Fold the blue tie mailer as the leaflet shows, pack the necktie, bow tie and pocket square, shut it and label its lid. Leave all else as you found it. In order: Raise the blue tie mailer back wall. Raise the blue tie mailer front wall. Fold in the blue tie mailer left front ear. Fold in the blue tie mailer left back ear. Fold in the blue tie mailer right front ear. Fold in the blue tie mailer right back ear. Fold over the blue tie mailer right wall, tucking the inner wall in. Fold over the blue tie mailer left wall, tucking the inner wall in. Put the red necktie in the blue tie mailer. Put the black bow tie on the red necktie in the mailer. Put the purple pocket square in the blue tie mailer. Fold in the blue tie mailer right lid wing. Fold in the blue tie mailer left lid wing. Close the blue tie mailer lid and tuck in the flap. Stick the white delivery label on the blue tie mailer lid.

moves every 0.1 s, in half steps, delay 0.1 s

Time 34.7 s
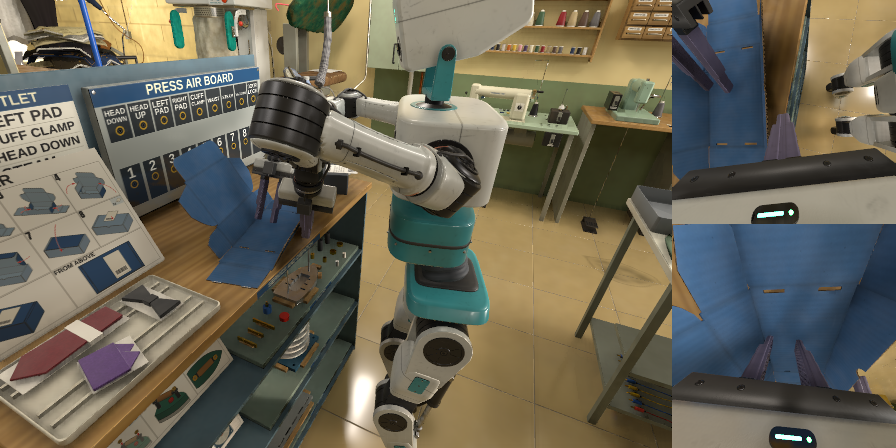C530 R449628476481588457592500460041e512559561 L482624448495592540599511488000e484527358

R514510438502492501500 L485516424526490488500e583616362
R505520480500496500500 L469520430526490488500e592600391
R502524501 L451518444520492490500e568564435
R499524502 L438514457517494492500e535532472
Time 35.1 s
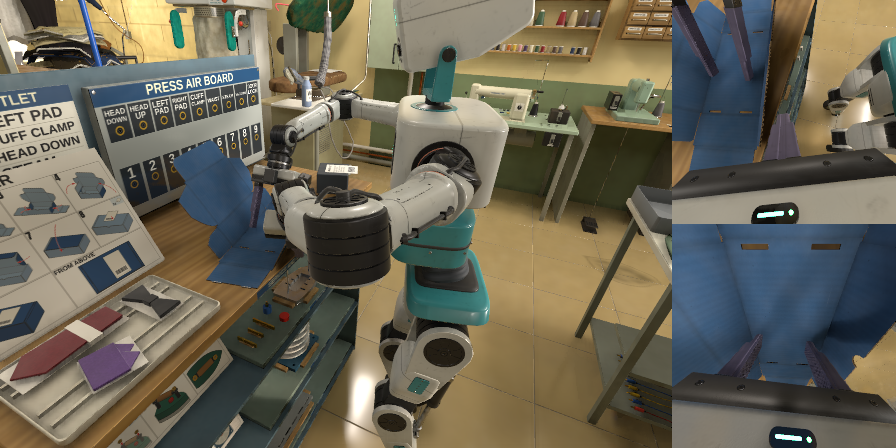C530 R452630465484588456594500466080e506560555 L476627430499581558600502498000e505553325

R499518502 L434504475509498495500e501508498
R499518502 L433494492503502499500
L439484517500508500500
L447478537498512499500
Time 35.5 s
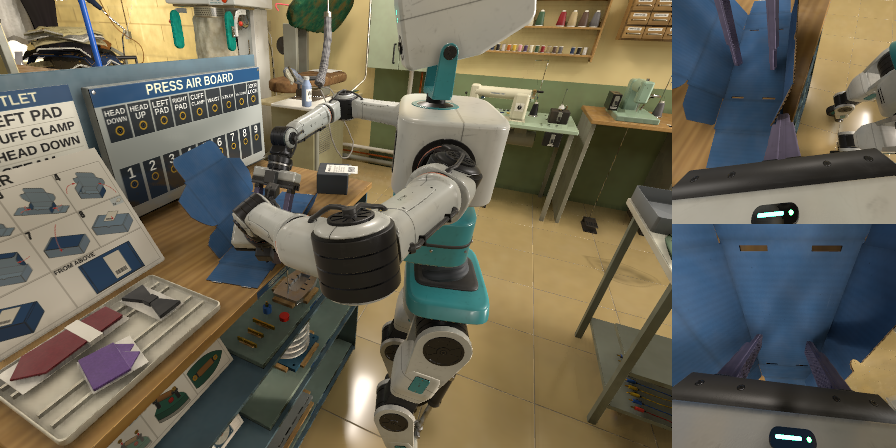C530 R452631465484588455594500466080e506560555 L463627428502578562600500497000e504554325

L464480554499514502500
L481486564499514502500
L502494565500512500500
L519504562502512501500e463492545
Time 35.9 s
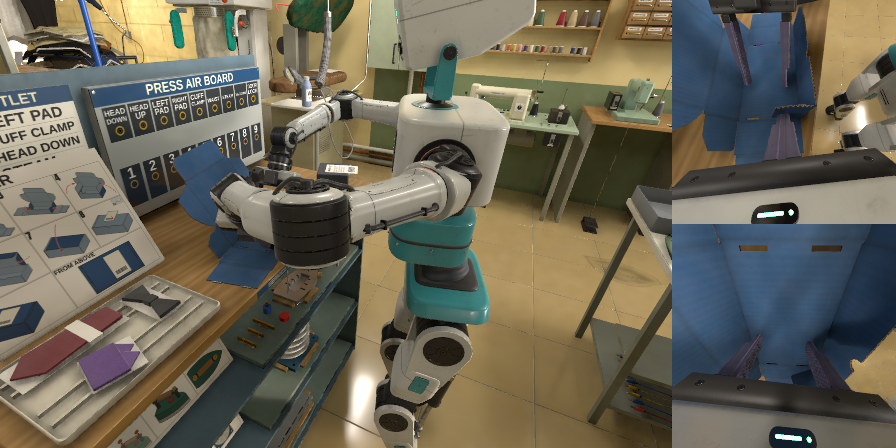C530 R452631465484588455594500466080e506560555 L457623440509579561599500486000e491551336

L533512551
L542516538500502500500
L529512518
L504504502
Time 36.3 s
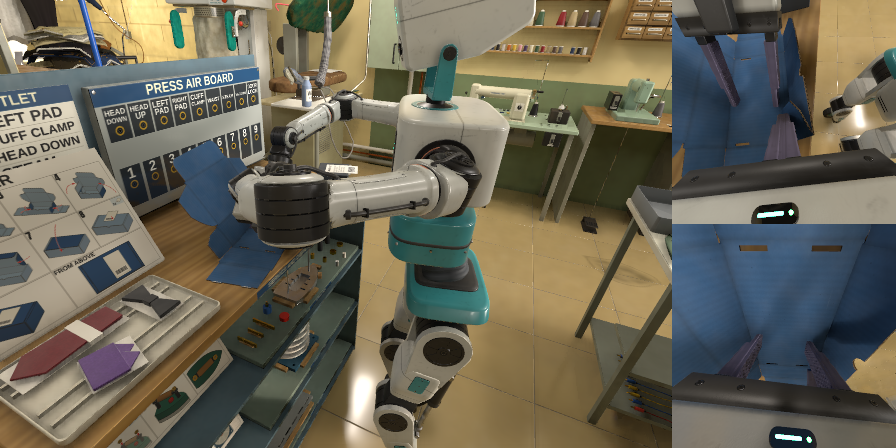C530 R452631465484588455594500466080e506560555 L465625450511579560598500482000e486550343

L468492474500498500500
L442482446500496500500
L437482428501494498500
L440488421501494498500
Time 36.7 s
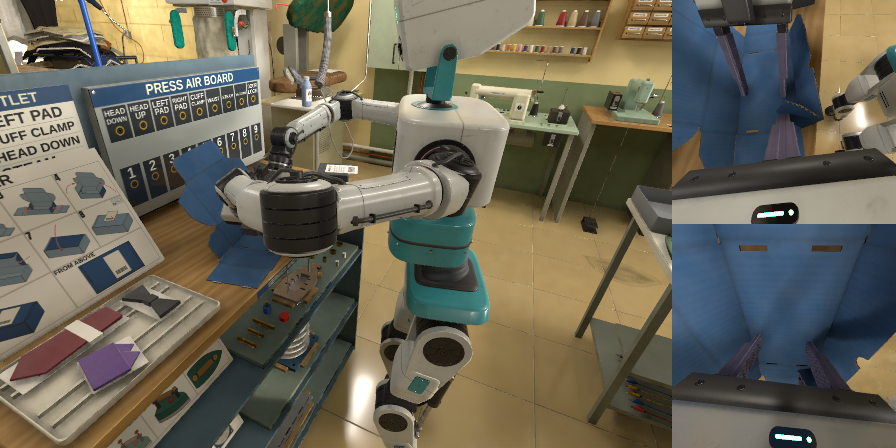C530 R452631465484588455594500466080e506560555 L455622440510579561599500485000e489551338

L424486431500500500500
L404482446500508500500e481500522
L391484464500512500500e459498549
L387488477499510502500
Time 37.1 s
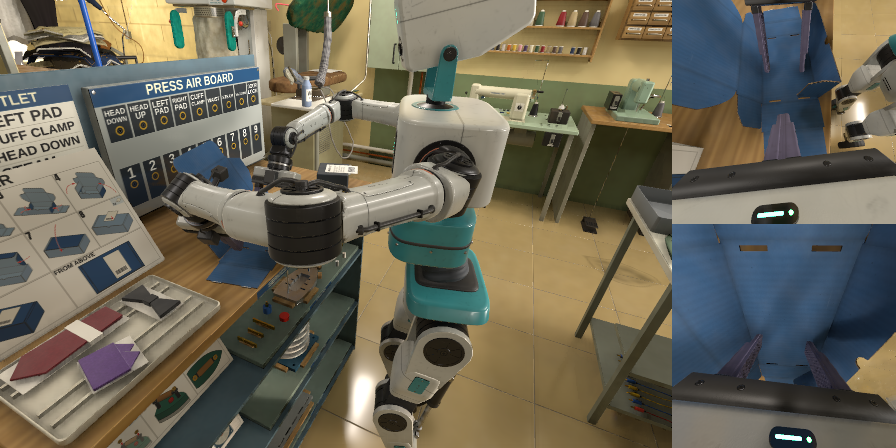C530 R452631465484588455594500466080e506560555 L436618427512578561598500481000e487553341

L398500496497508501500
L410510513498508499500
L427522532499508502500
L460544561499508502500
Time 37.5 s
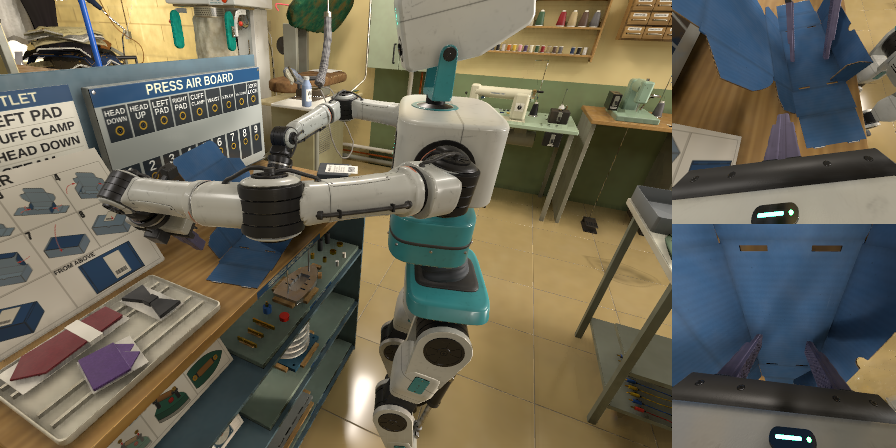C530 R452631465484588455594500466080e506560555 L418619427516578560597499475000e477556356

L497556567499508502500
L531544541499506502500
L553522505499500502500
L558502481500492500500
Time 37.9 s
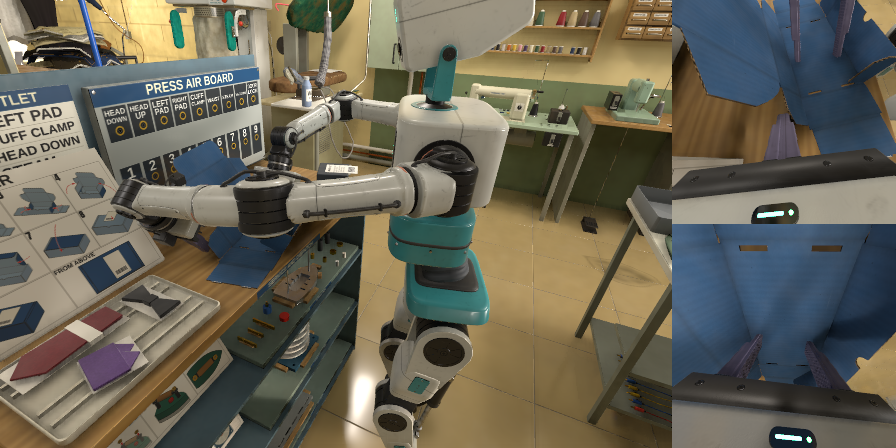C530 R452631465484588455594500466080e506560555 L420628438519578559595500469000e473561367

L559488484498484499500e539466417
L556476502498472499500e542458425
L553472523500464500500e540460439
L546478544501462498500e527462466
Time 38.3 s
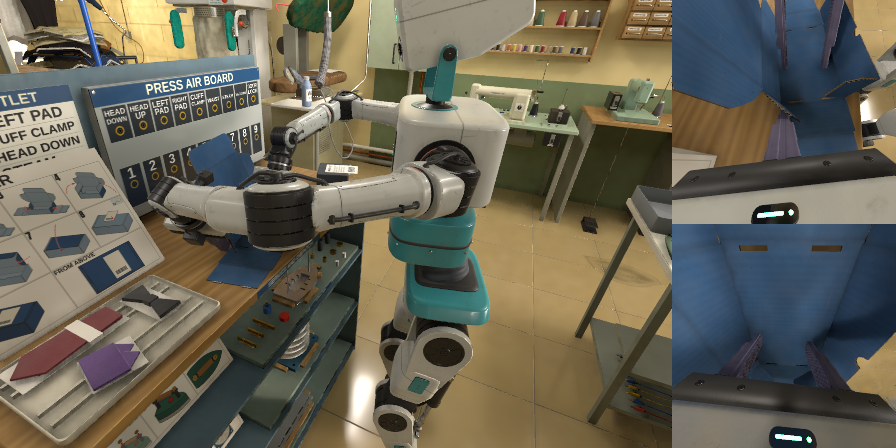C530 R452631465484588455594500466080e506560555 L433624437508579561599501486000e481555349

L533488560501464498500e508462497
L515500567501466498500e491462524
L498510565501472498500e479468543
L482522558501486498500e472492551
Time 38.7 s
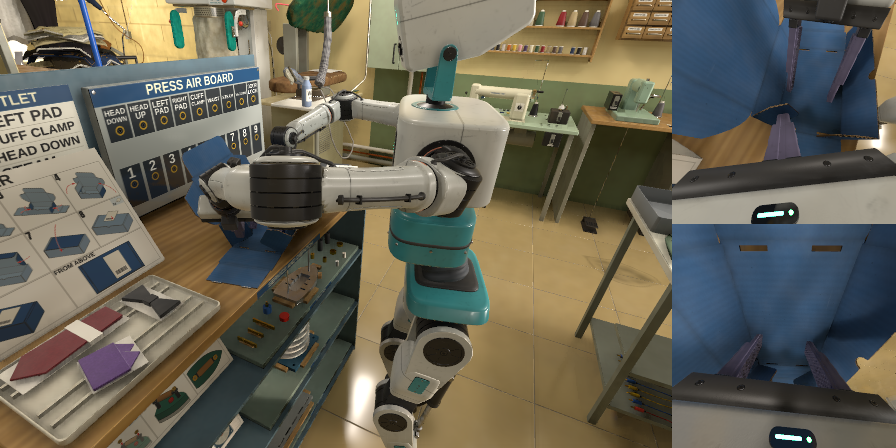C530 R452631465484588455594500466080e506560555 L438623451490579561599501516000e482544350

L478524543e474512541
L485514522e488508521
L500500496
L514484465502502501500
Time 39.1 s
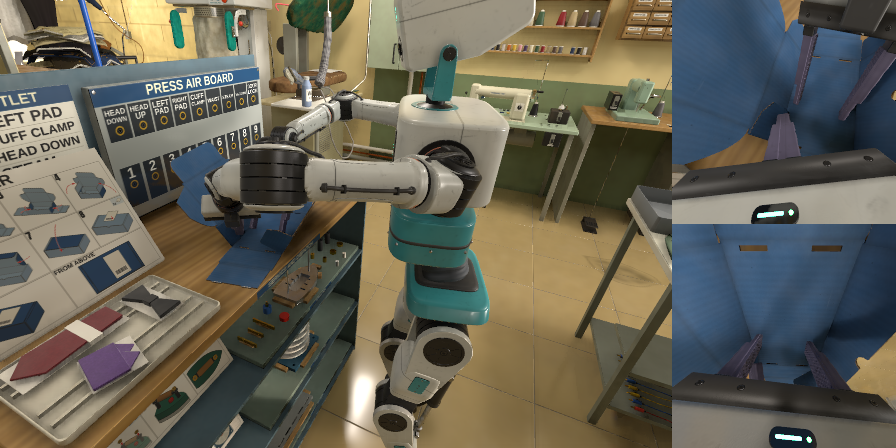C530 R452631465484588455594500466080e506560555 L436625456489579561599500517000e479545355

L521478441500510500500
L507486430500524500500
L496494438501530498500
L497500465501520498500
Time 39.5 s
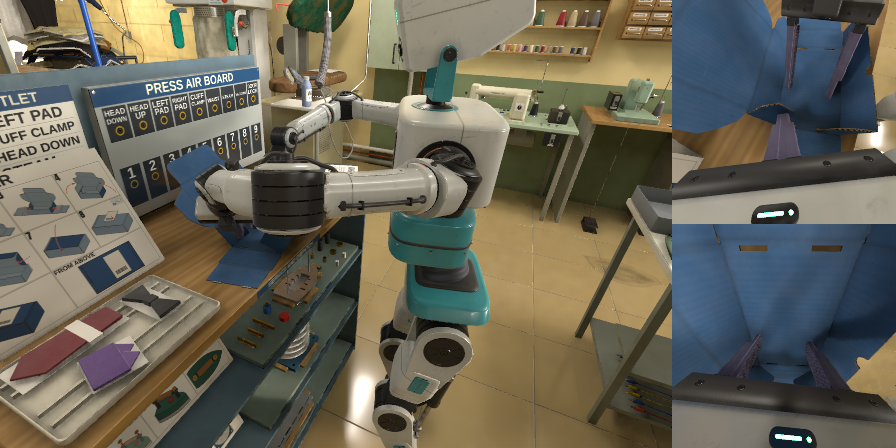C530 R452631465484588455594500466080e506560555 L438622444496579562600501505000e484547346

hold
hold
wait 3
L496504500
hold
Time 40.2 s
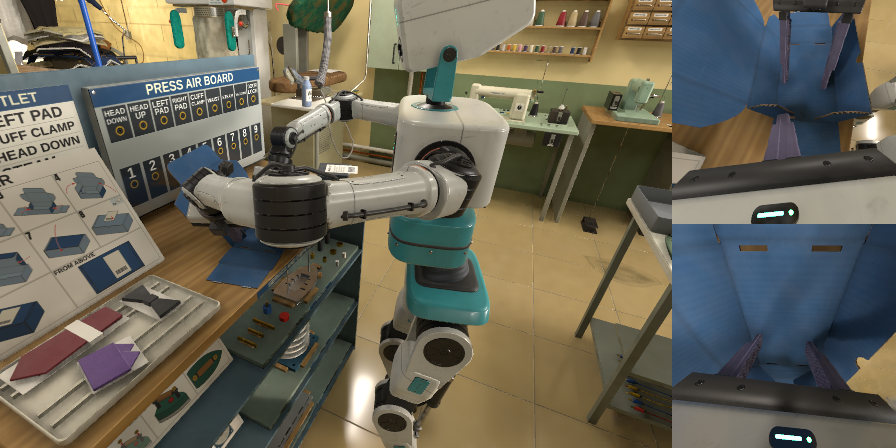C530 R452631465484588455594500466080e506560555 L438622442500578562600500500000e485550344

L498502499
hold
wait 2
R499492502 L510500483494508499500
R502466505500500500474 L524500469487514500500
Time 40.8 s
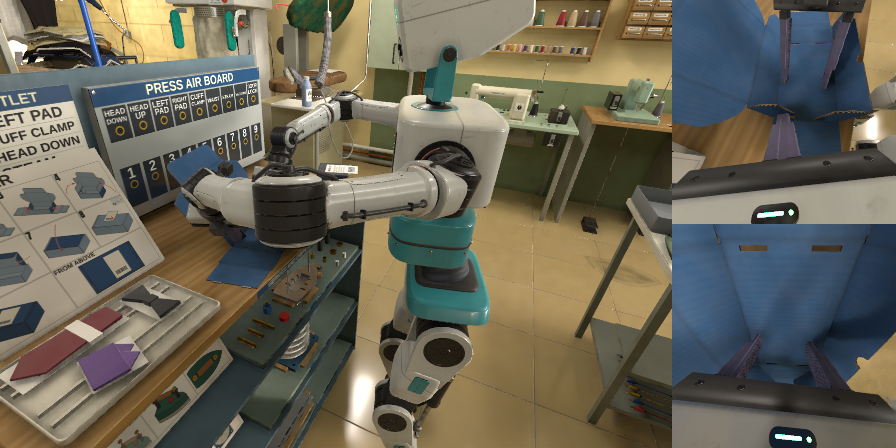C530 R452631465484588455594500466080e506560555 L438622442500578562600500500000e485550344

R513430528496502503500 L535498477487516500500
R532414559495502502460 L542496491488516501500
R548420576492502503460 L527498499491512500500e500480504
R563434581492504503460 L510500507496504500500e496486509
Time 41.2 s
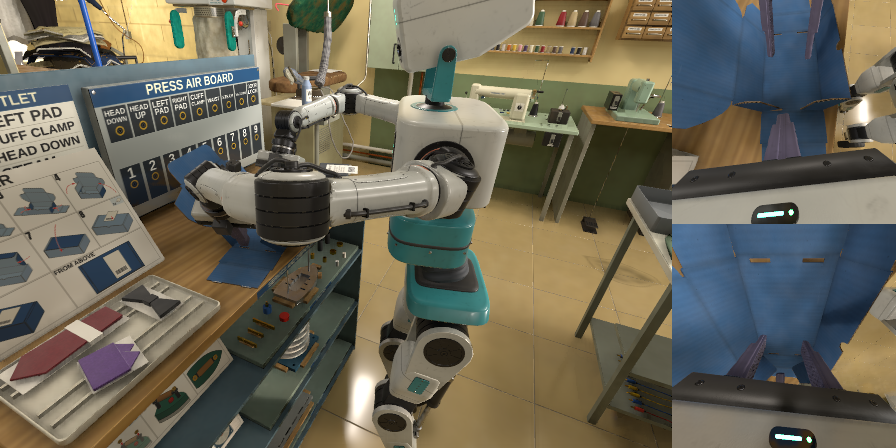C530 R457615474482587453593500464044e517554567 L446621437507584554599500487000e486547344

R578450579495502502464 L509502537498498499500e484490525
R587462574495502502500 L516502569497496501500
R597478570493502501500 L520504585496496500500
R604496565493502501500 L519504586496496500540
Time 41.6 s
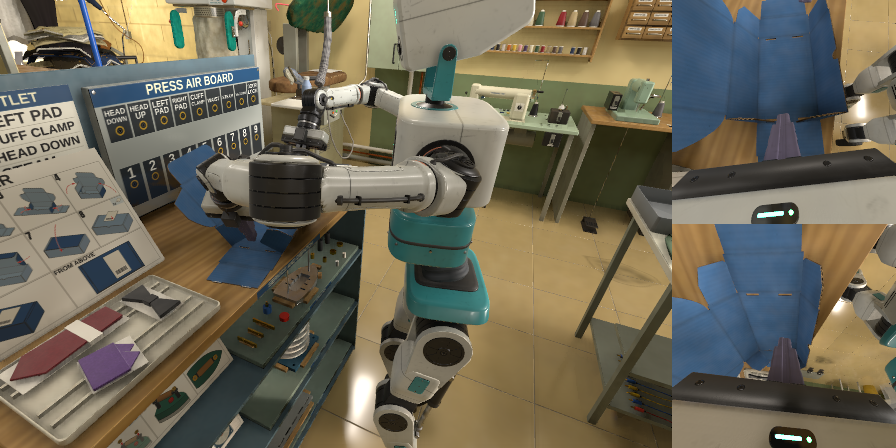C530 R474605491478584450592501462000e543554582 L449622447506586551599500488000e481543353

R603524549493502501500 L518504584497496501540
R595552534493502501500 L518508584497496501540e476480575
R563584517494502499500 L521512583497496501540e478480583
R530600503494502499500 L518518579497496501540
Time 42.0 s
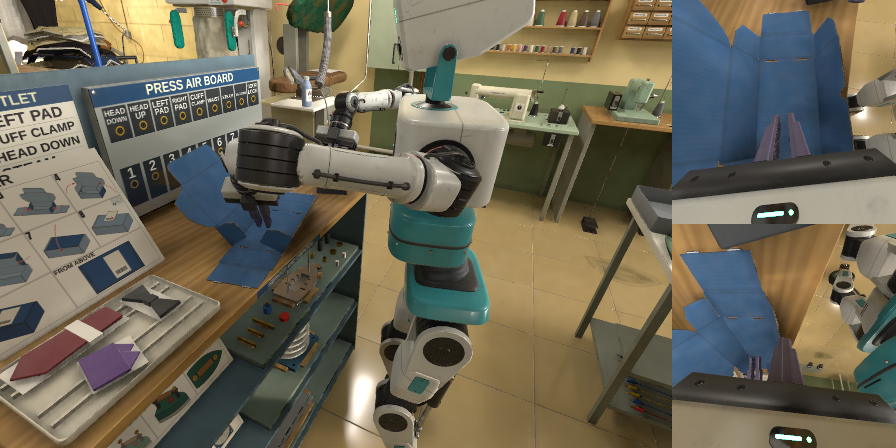C530 R495613501475580446591501459000e570560586 L453623466505587549600500491036e475539370

R512568499496500500500 L511532556497496501536
L508544530
R500500500 L503536512
L501524503
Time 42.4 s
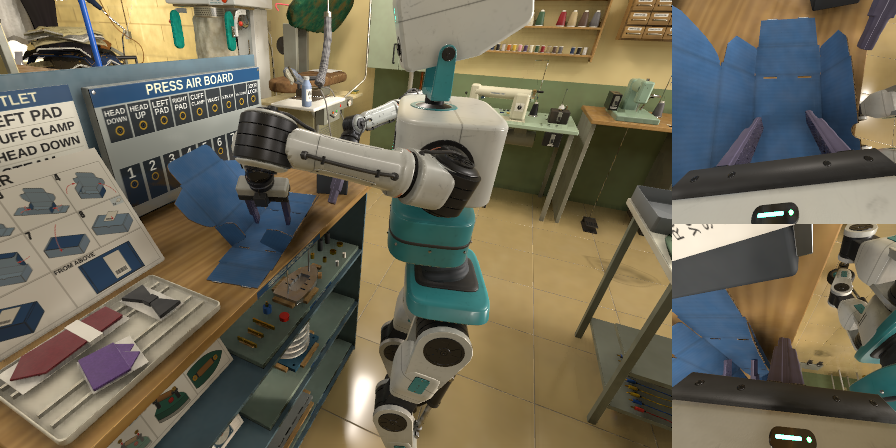C530 R498624501475578443591500459000e572562586 L455630477504588547600500493080e472541379

L500518500
hold
hold
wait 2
R496502503
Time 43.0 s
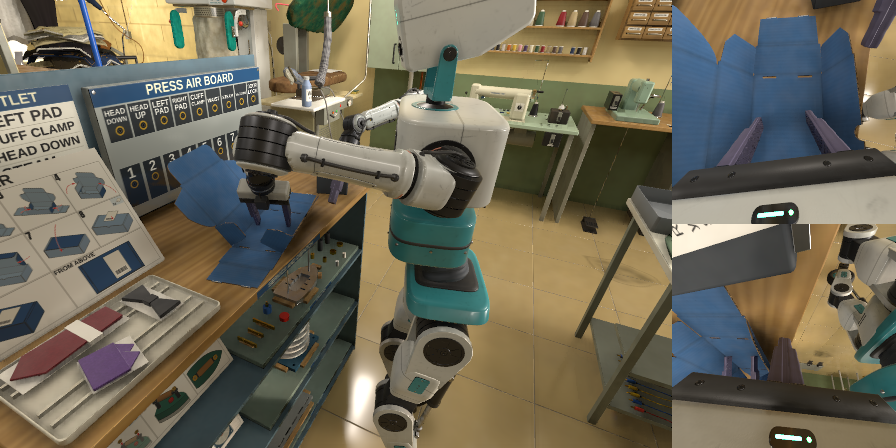C530 R498624500475579444591500459000e572561586 L455630477503588548600500493079e472541379

R495502502
L500518500
hold
hold
R479512508
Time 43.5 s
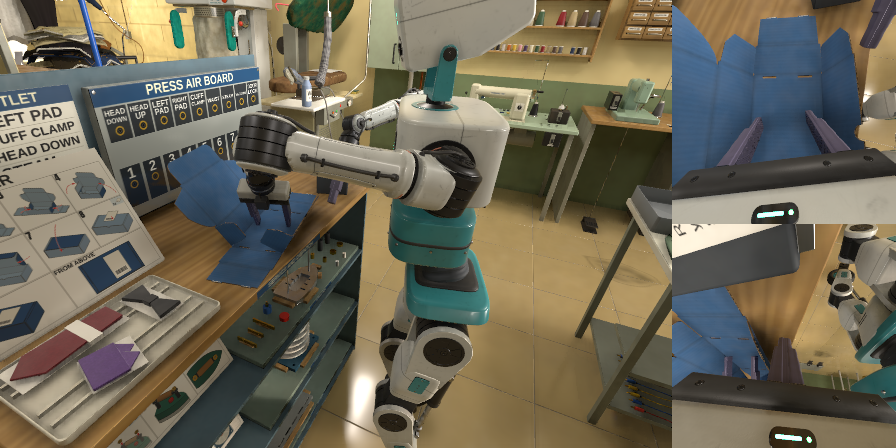C530 R497624500475579444591500459000e571562586 L455630477503588548600500493079e472541379

R458522513
R451524519
R453518524
R449504529
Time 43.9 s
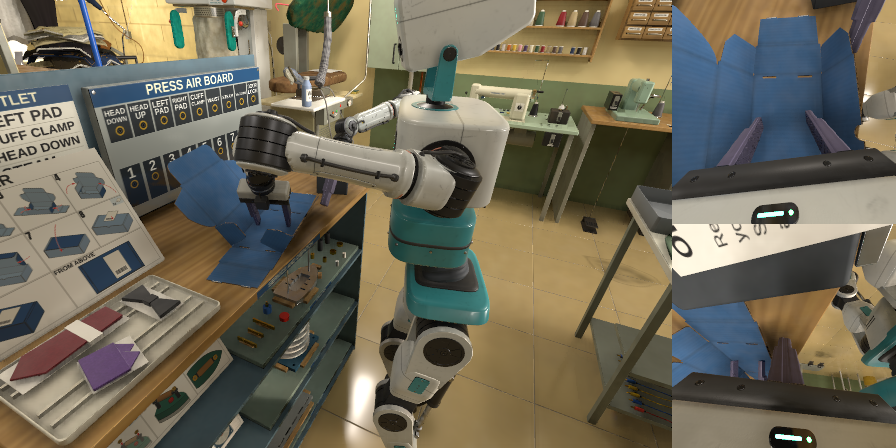C530 R490628503475579444591500459000e566562586 L455630477503588548600500493079e472541379

R443490526500498500500e463494498
R440480509500494500500e447490495
R440474487502492501500
R447478466502492501500
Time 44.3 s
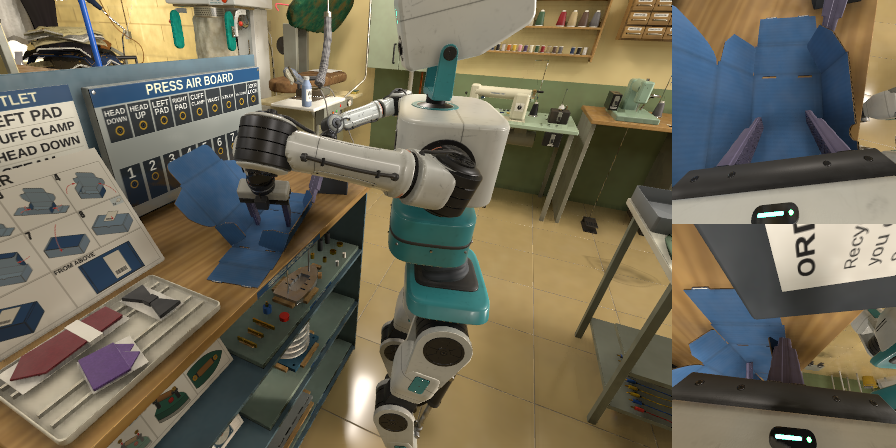C530 R479626507477579443592500462000e557562585 L455630478503588548600500493079e472541379

R457484451500492500500
R475494441499492502500
R491504436499494502500
R509514440500496500500
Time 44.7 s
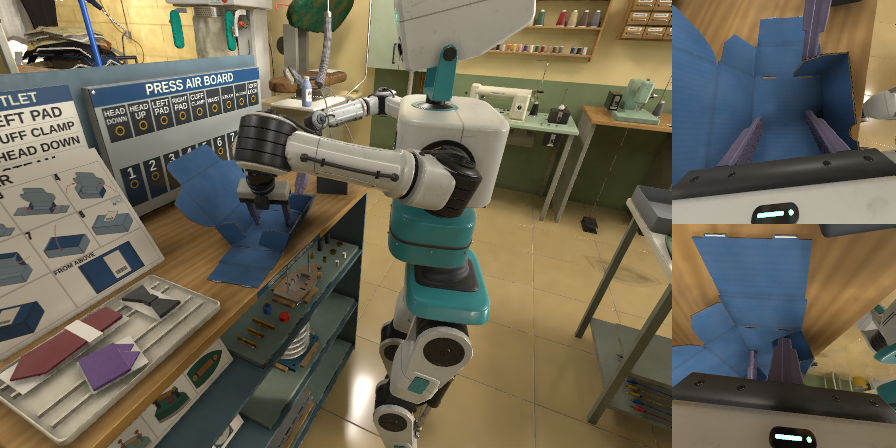C530 R470623495481579442595500469000e540561581 L455630478503588548600500493079e472541379

R521520450
R516514472
R504504497
R486492535498502499500
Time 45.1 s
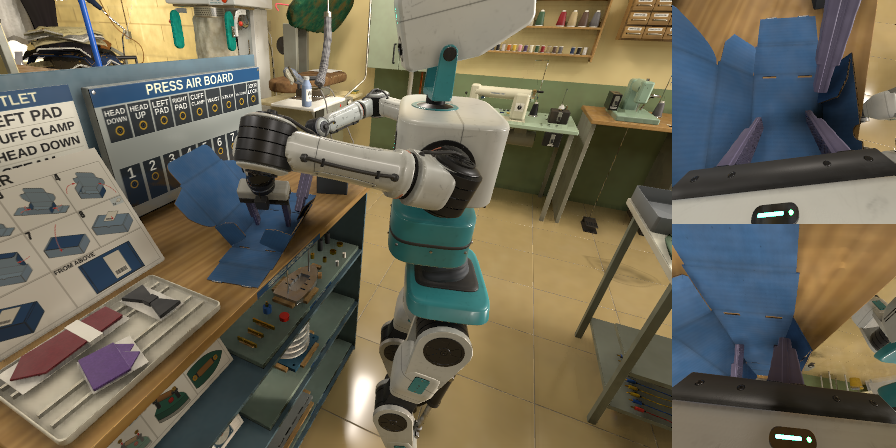C530 R473625486481579442595500470000e537562579 L455630478503588548600500493079e472541379

R474482574
R473482594500502500500
R476488597e534494512
R457486595500496500500e507492503
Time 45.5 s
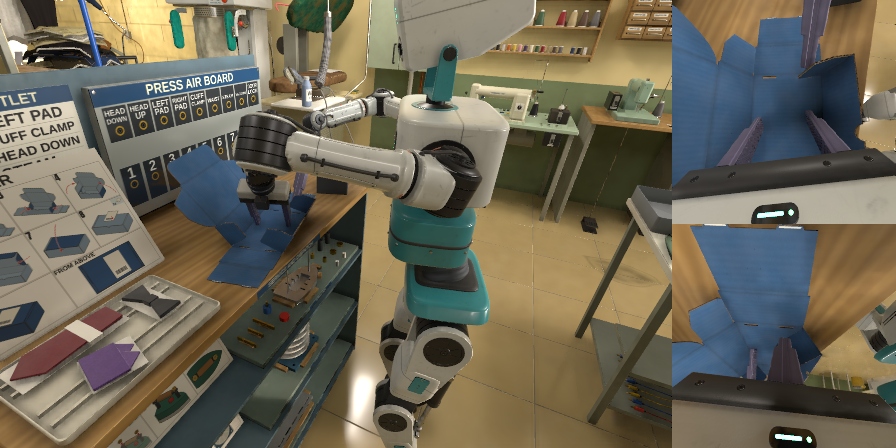C530 R468622502481579442595500469000e545561582 L455630478503588548600500493079e472541379

R436484589500490500500
R418486579500486500500
R408490569500486500500
R406500548501488498500
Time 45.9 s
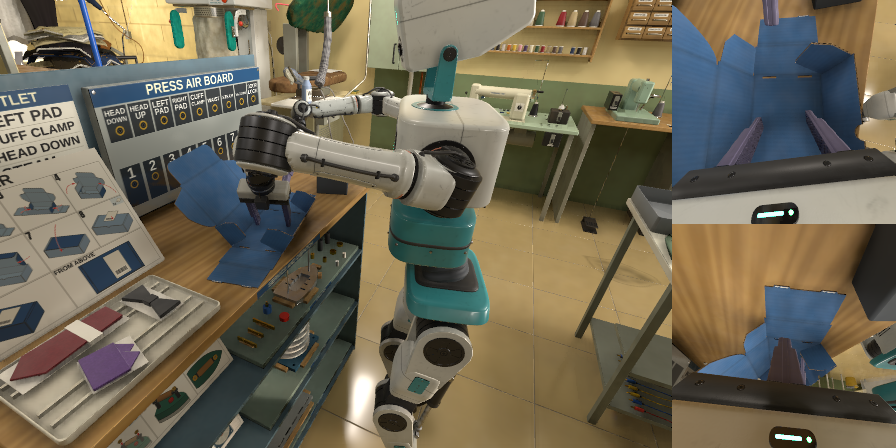C530 R456618519484578440597500475000e538561580 L455630478503588548600500493079e472542379

R405510528503490499500
R418528495502490501500
R439552456502490501500
R476554442504492502500
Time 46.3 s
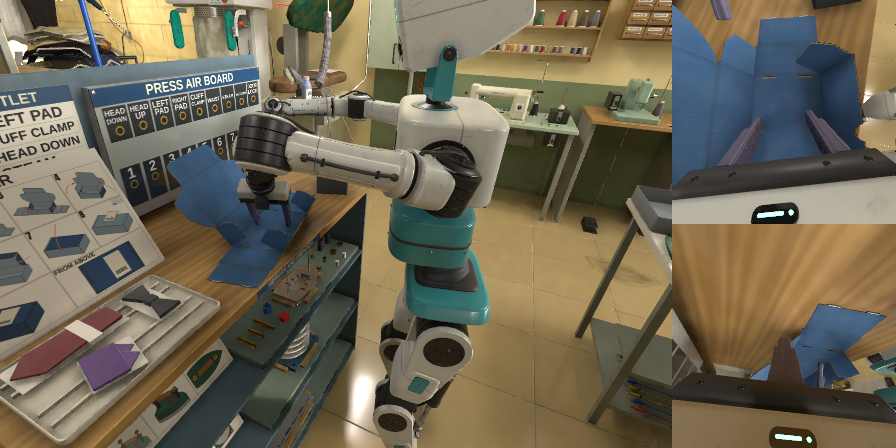C530 R437620525491578438599499484000e518564567 L455630478503588548600500493079e472541379

R519540456504494502500
R551518477502500501500e547496542
R561498493500510500500e568488557
R555482486500520500500e574484555
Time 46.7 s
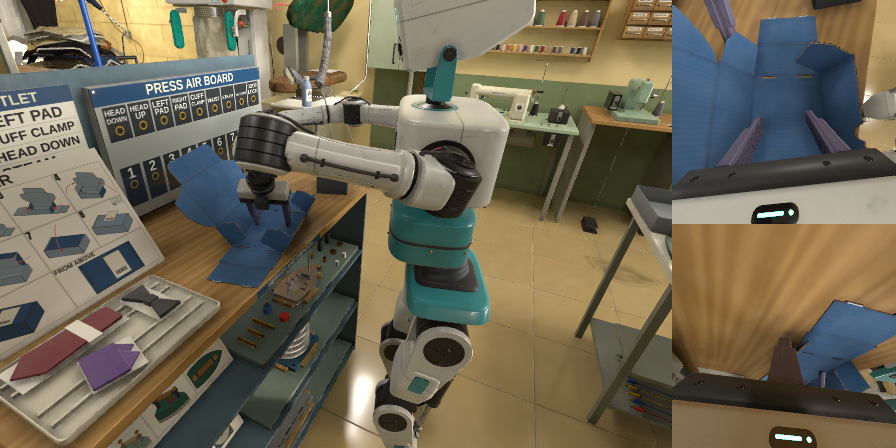C530 R439628516493579439599500488000e518566567 L455630478503588548600500493079e472541379

R545472470500532500500e571478547
R529472452498538499500e553476532
R515478436498536499500e524476516
R497492432499534497500
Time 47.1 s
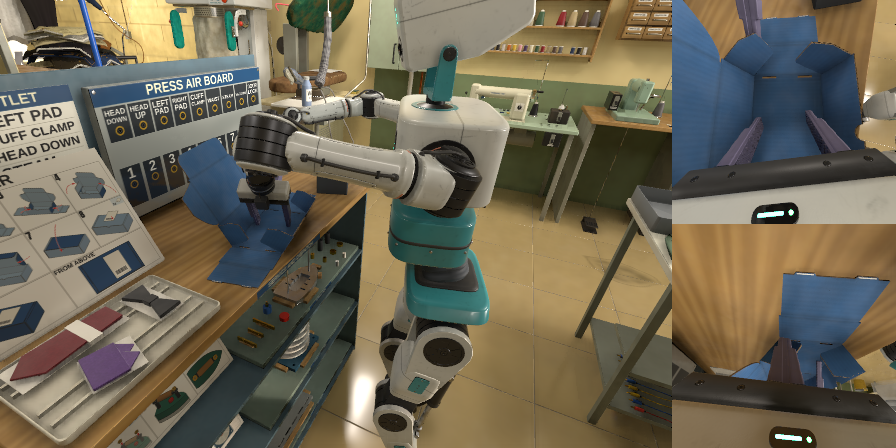C530 R449623510478579443594501466000e532562577 L455630478503588548600500493079e472541379

R480504435499534497500
R466516446498524499500
R459526461498510499500
R466524477
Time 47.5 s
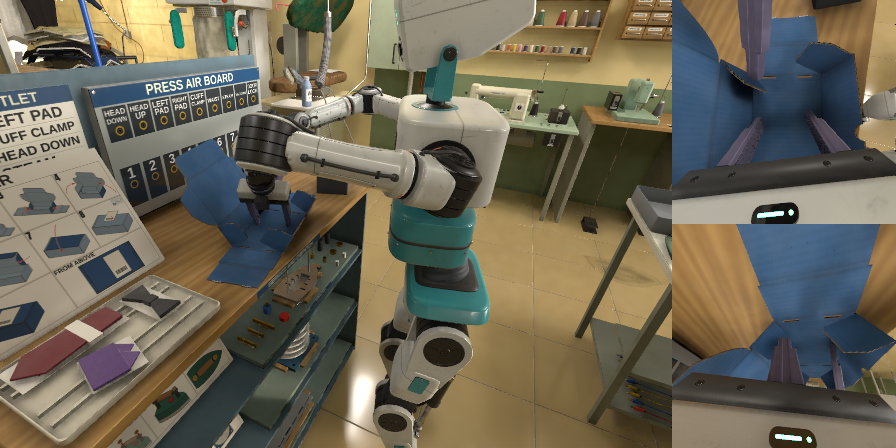C530 R446623496466579449583501445000e528559575 L455630478503588548600500493079e472542379

R484512492
R514492518499496502500
R545474546499488502500
R551474566504472502500
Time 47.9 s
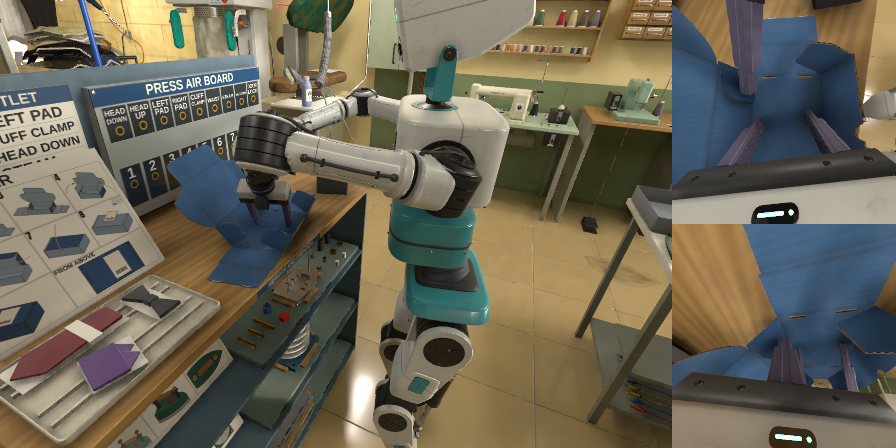C530 R445624495467579448584501446000e529560576 L455630478503588548600500493079e472541379

R538488573510452502500
R530498567516438503500
R529498556523432508500
R529498551526430510500e483482490
